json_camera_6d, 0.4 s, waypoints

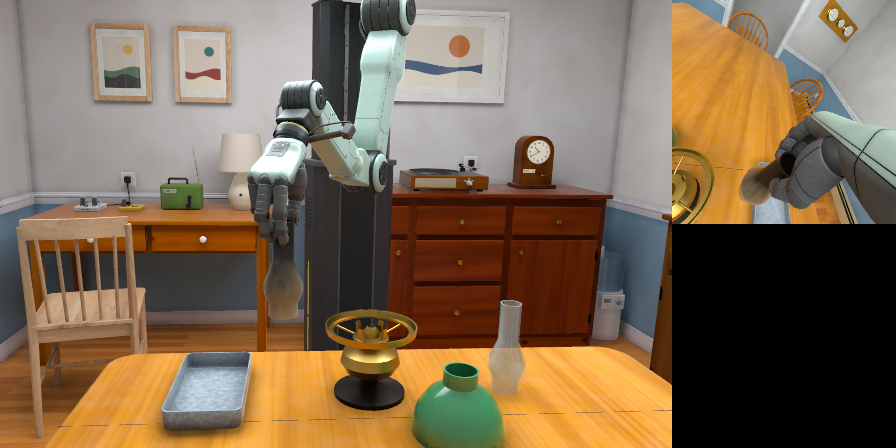R -92 13 951, -1 98 18, -36 16 -92, 29, tips 19 32 148, 31 80 150, 8 80 150, -14 51 67. Camera 1246, 2 -98 -18
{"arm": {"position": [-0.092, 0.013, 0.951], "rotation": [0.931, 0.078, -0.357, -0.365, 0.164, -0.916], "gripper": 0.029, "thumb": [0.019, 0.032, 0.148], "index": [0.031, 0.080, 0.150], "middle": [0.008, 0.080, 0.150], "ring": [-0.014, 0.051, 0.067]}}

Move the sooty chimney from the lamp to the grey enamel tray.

{"arm": {"position": [-0.184, 0.031, 0.947], "rotation": [0.851, 0.108, -0.515, -0.525, 0.137, -0.840], "gripper": 0.014, "thumb": [0.021, 0.048, 0.144], "index": [0.029, 0.072, 0.147], "middle": [0.008, 0.072, 0.147], "ring": [-0.014, 0.051, 0.067]}}
